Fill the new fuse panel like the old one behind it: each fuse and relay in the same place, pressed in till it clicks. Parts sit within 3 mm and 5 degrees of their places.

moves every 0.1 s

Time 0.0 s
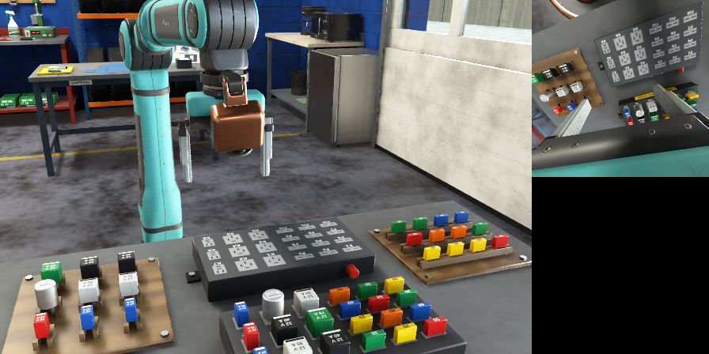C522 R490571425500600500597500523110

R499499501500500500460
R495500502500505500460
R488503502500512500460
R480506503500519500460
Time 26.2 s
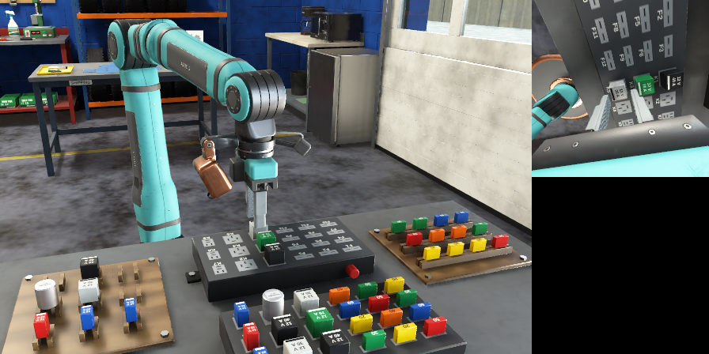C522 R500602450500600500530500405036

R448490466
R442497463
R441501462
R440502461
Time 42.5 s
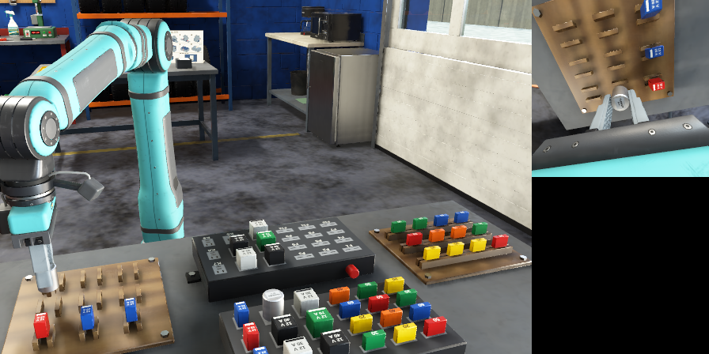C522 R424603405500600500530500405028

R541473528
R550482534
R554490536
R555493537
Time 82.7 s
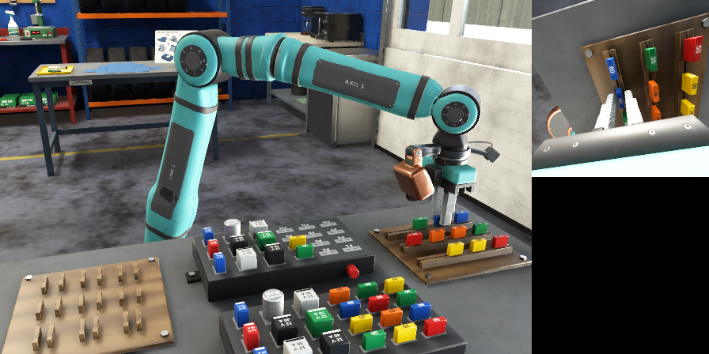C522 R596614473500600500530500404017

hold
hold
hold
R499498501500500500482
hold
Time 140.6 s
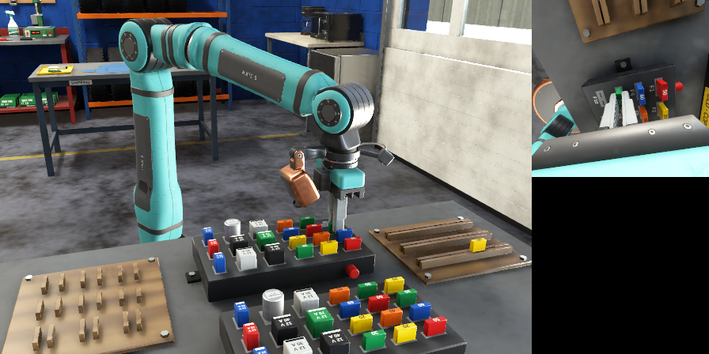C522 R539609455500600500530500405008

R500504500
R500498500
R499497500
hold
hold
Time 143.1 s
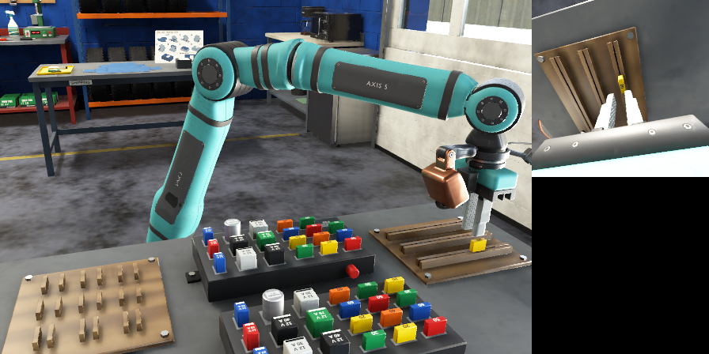C522 R601606447499600500530500405017

R513527499
R503517500
R500509501500500499500
hold
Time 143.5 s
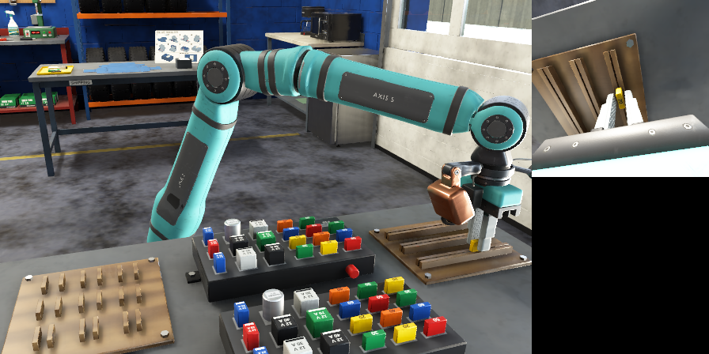C522 R604614446500600500530500405017

hold
hold
hold
R498498500500500500482
hold
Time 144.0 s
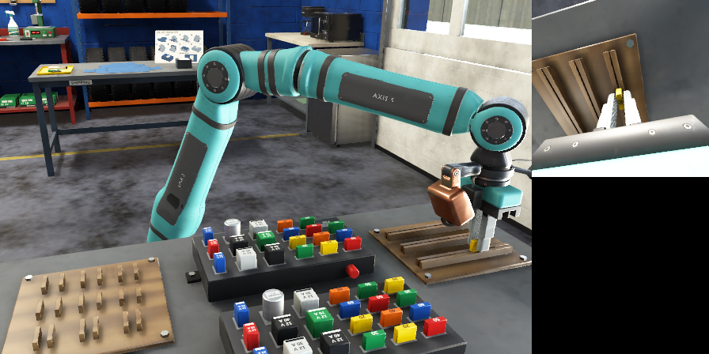C522 R604614446500600500530500405014

hold
R499498501
R499490501
R499477501
R491466503
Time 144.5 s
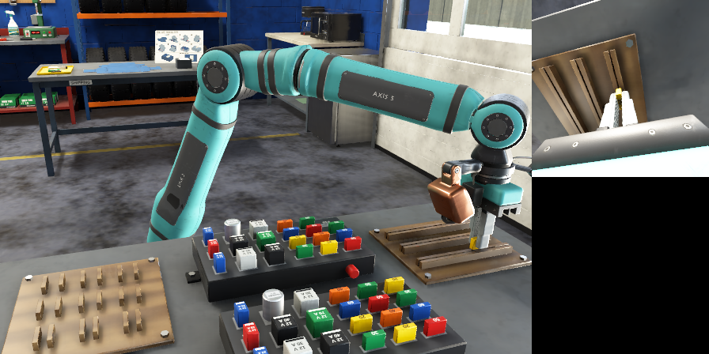C522 R604613446500600500530500405007

R477461506
R461466510
R447476514
R440486516
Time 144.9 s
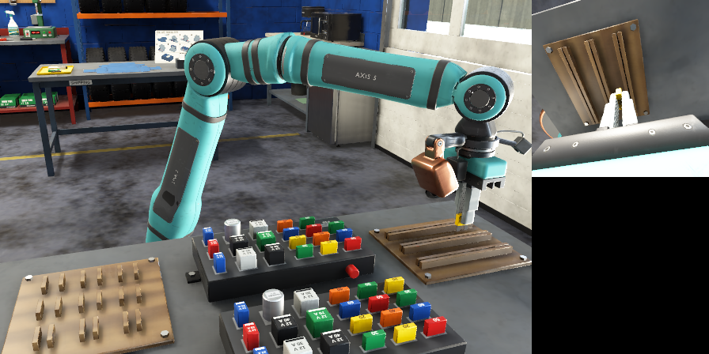C522 R596601448500600500530500405007

R436491516
R436493516
R436494516
R436494516
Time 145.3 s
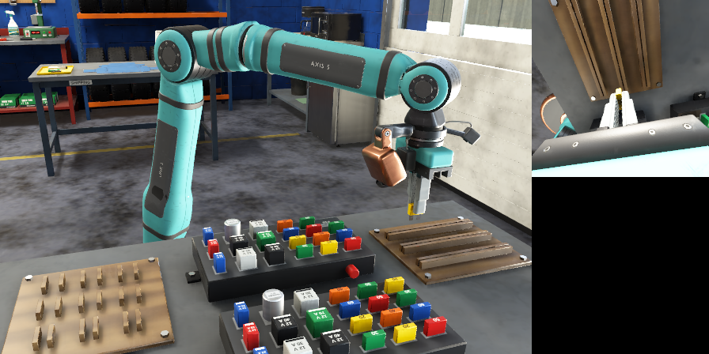C522 R573599454501600500530500405007

R435494517
R435494517
R435495517
R439501516
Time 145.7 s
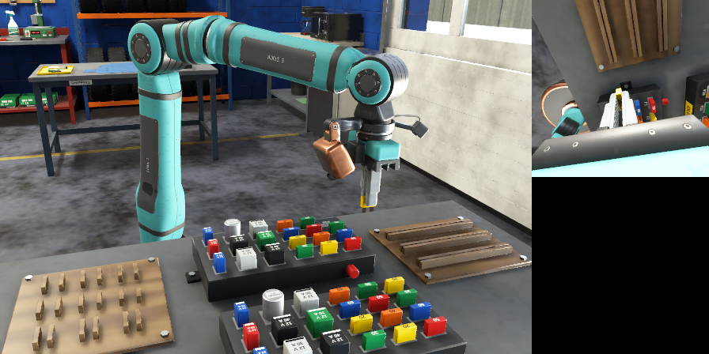C522 R554597459501600500530500405007

R446510514
R460518510
R477523506
R490520502
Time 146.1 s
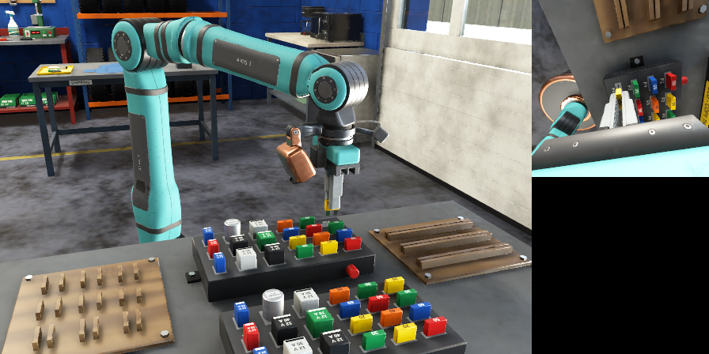C522 R538601463501600500530500405007

hold
R499505501
hold
hold
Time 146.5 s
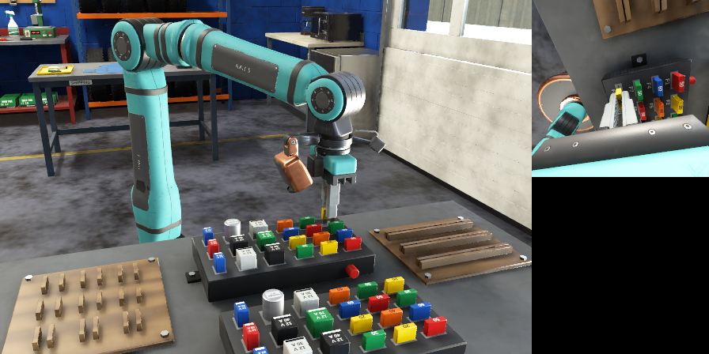C522 R537606463500600500530500405007

hold
R500502501
R500505501
R499510501
R499513500
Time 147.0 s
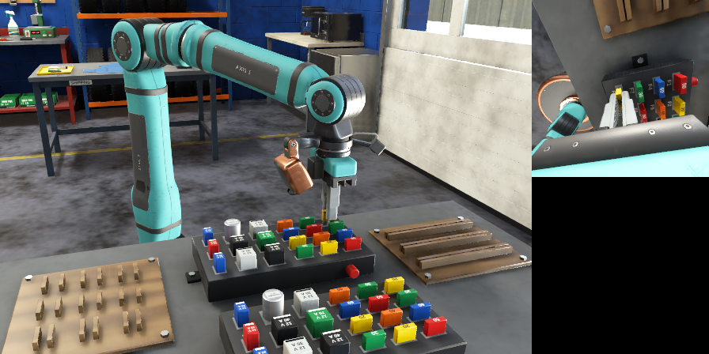C522 R537607464500600500530500405007

R499516500
R499516500
hold
R499510500
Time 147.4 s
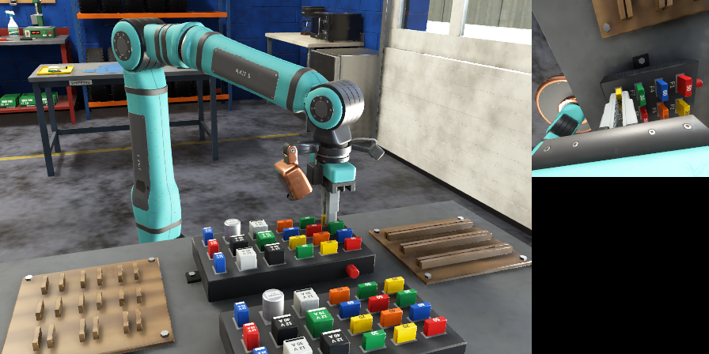C522 R537609464500600500530500405008

R499503500
R499498500
R499496500
hold
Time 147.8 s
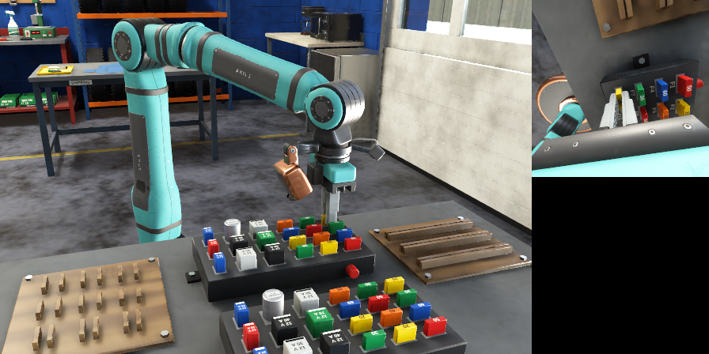C522 R537609464500600500530500405007

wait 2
R499497500500500500523
R499498500
hold
R499498501
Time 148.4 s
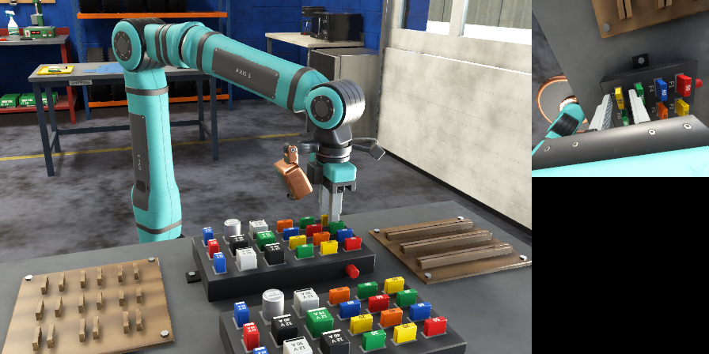C522 R537609463500600501530500405030

R499486501
R500471501
R502456503
R505448506
